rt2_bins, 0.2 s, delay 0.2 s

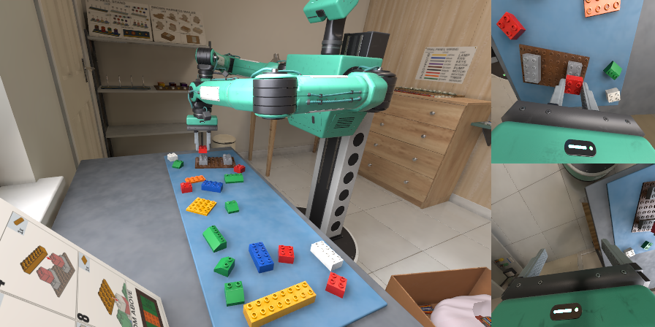R 464 -320 192, 0 -1 -100, 18 98 -1, 110. L 549 -64 77, -1 0 -100, 96 -26 -1, 30. Base. Camera 776 788 401, -40 -82 -40, -91 42 6

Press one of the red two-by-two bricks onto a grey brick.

0 128 128 128 128 128 128 0 128 128 128 128 128 128 212 128 128 128
